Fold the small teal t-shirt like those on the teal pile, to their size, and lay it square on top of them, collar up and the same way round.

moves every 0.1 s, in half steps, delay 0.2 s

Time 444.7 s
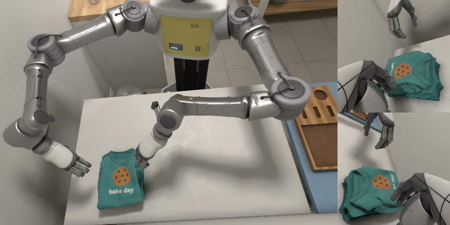C563 R396689296500600501580500440064t512511634i525591635m506591635r488592631e368637397 L467689303500600500573500568064t512489634i525409635m506409635r488409631e576633325

R502484520500520500500 L506486517500478498500
R504488520500518500500 L503488516500480498500
R504490518500516500500 L503492514500482500500
R503492514498514500500 L504494509500486500500
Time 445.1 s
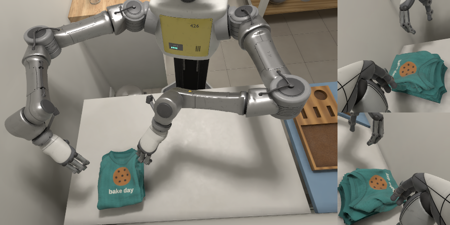C563 R396686300500600501570500428064t512511634i525591635m506591635r488592631e365634403 L468686306500600500561500579064t512489634i525409635m506409635r488409631e574630325

R504496509500510500500 L504496507500490500500
R501498506 L504496507500494500500
R501498504500502500500
hold
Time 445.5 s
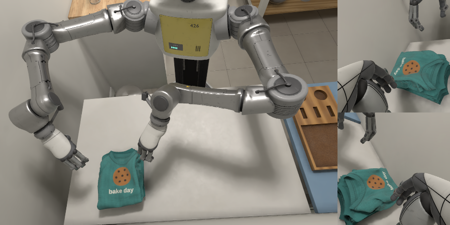C563 R397685302500600501563500422064t512511634i525591635m506591635r488592631e364633407 L468685308500600500553500585064t512489634i525409635m506409635r488409631e572630325

hold
R508498500t500501500i500499500m500499500r500499500 L498500498500498500500t500499500i500501500m500501500r500501500
R514500497500502500500t501504500i500495500m500496500r500496500 L491502496500496500500t501496500i500505500m500504500r500504500e484496499
R519504492500506500500t501508500i500492500m500492500r500492500e507496486 L482504492500494500500t501492500i500508500m500508500r500508500
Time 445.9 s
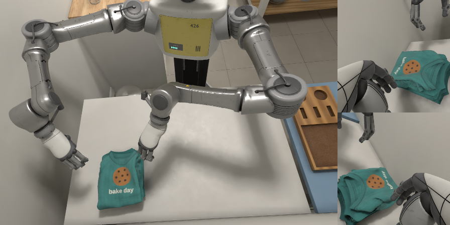C563 R396685302500600500563500422064t512511634i525591635m506591635r488592631e364633407 L468685308500600500552500585064t512489634i525409635m506409635r488409631e572630325

R525508491500506500500t502510500i500490500m500490500r500490500 L475506487500492502500t502490500i500510500m500510500r500510500
R530512487500508500500t502511500i500490500m500490500r500490500 L470510482500490502500t502489501i500510501m500510500r500510500
R533516485500512498500t501509500i500494500m500495500r500495500 L465514479500488502500t501491501i500506501m500505500r500505500
R533518483502514498500t500502500i500495500m500495500r500495500 L462518477500486502500t500498500i500505500m500505500r500505500
